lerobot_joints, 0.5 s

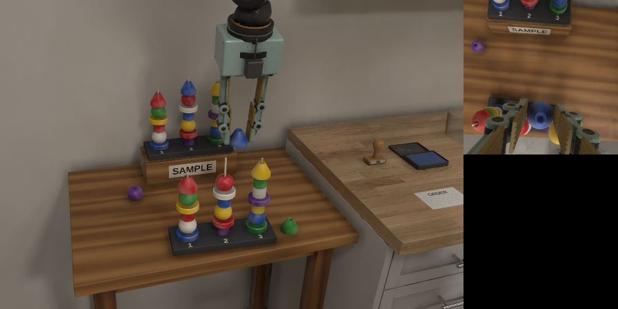R joints -34 35 108 -14 30 50, 698 394 266, 18 -2 -98, -8 -100 1, 44. Torso joints 253. Base. Camera -197 729 720, 83 -30 -47, -31 -95 5
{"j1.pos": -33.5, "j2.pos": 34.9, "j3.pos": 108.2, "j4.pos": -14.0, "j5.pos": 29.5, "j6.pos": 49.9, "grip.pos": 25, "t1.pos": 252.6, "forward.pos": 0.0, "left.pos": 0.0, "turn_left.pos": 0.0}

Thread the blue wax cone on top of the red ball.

{"j1.pos": -37.6, "j2.pos": 34.6, "j3.pos": 109.0, "j4.pos": -13.6, "j5.pos": 29.7, "j6.pos": 53.2, "grip.pos": 21, "t1.pos": 252.6, "forward.pos": 0.0, "left.pos": 0.0, "turn_left.pos": 0.0}
